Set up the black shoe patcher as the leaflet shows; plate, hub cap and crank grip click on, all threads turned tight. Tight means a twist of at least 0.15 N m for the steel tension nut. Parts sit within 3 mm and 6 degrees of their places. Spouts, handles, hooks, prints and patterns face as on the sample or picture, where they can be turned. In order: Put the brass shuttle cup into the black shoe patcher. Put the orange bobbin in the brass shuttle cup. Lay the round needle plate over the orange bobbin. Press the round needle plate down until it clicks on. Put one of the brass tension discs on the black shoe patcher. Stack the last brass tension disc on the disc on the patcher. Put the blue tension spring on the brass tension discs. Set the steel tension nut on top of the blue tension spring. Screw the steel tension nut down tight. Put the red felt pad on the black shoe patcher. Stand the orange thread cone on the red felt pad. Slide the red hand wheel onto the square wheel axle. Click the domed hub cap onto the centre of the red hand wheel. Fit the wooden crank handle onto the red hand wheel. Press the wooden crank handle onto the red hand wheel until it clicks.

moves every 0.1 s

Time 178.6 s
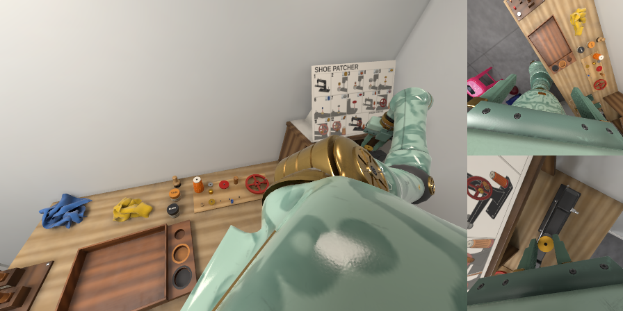C542 R644607377513597522582502443031e601577306 L421529267500600500550500586110e420491197 E440542

R500503500
R500504500
R500505500
R500505499
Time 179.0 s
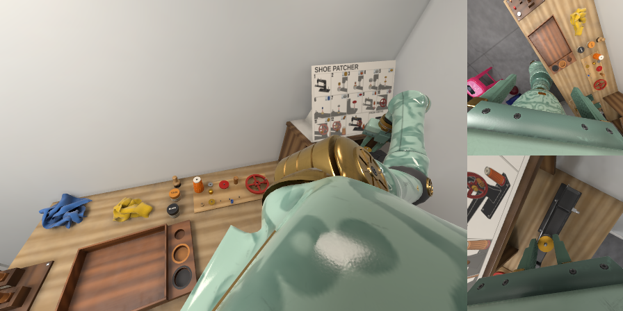C542 R644609377513597522582502443030e601578306 L421529267500600500550500586110e420491197 E440542

R500505499
R500505500
R500505500
R500505500
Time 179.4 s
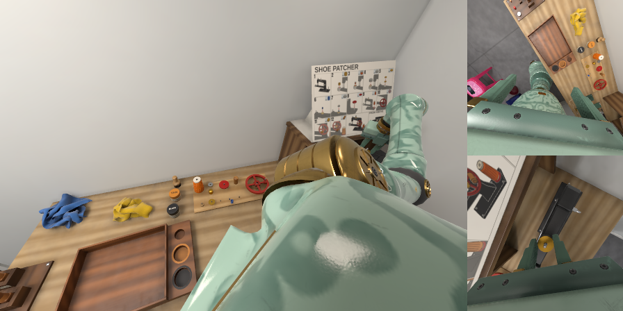C542 R644611377513597522582502443030e600579305 L421529267500600500550500586110e420491197 E440542

R500505500
R500505500
R500505499
R500506499
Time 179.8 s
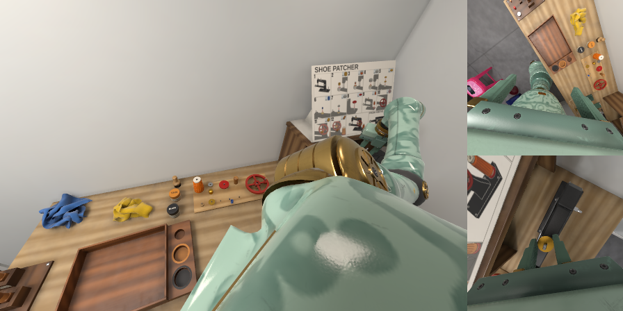C542 R644614377513597522582502443030e600580305 L420529267500600500550500586110e420491197 E440542

R500506500
R500505500
R500504500
R500505499
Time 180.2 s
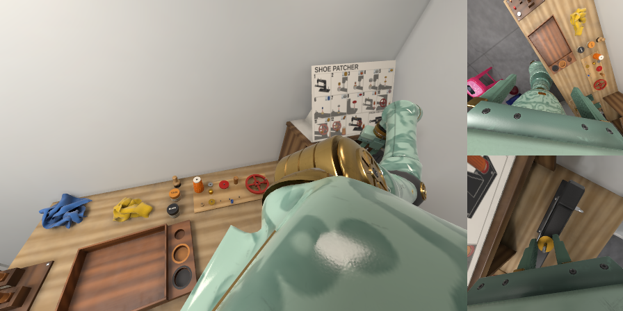C542 R644616377513597522582502443030e599581305 L420529267500600500550500586110e420491197 E440542

R500504499
hold
R500500500
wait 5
R501500500500500500512
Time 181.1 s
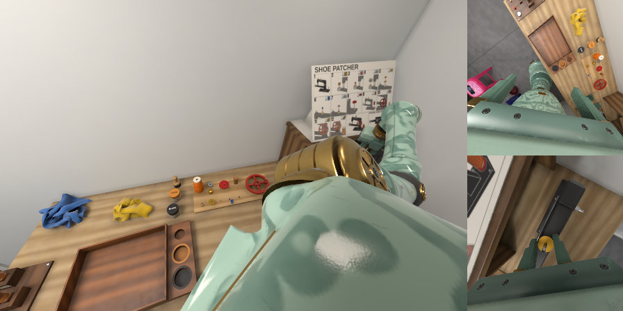C542 R644617377513597522582502443030e599582305 L421529267500600500550500586110e420491197 E440542

hold
hold
hold
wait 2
R496489494
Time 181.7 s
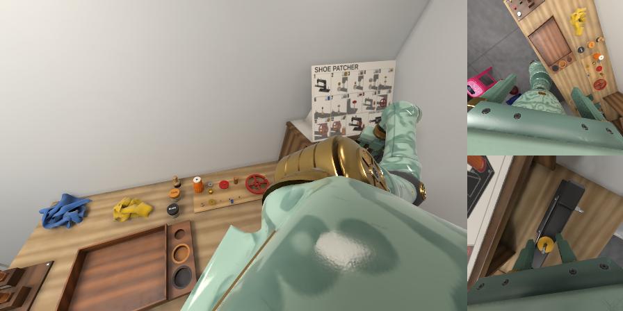C542 R644617377513597522582502443042e599582305 L421529267500600500550500586110e420491197 E440542

R491480487
R482478476
R473481467500499500500
R463489471500497500500
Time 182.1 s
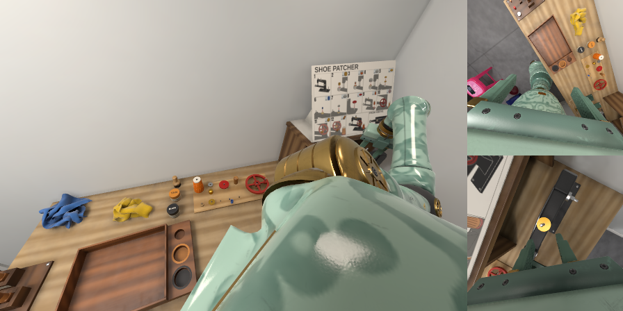C542 R637608368514596523582502443042e601584294 L421529267500600500550500586110e420491197 E440542

R454499480499495501500
R450507489499493501500e495511479
R448512495499492501500e492514486
R447514497499492501500e492512490
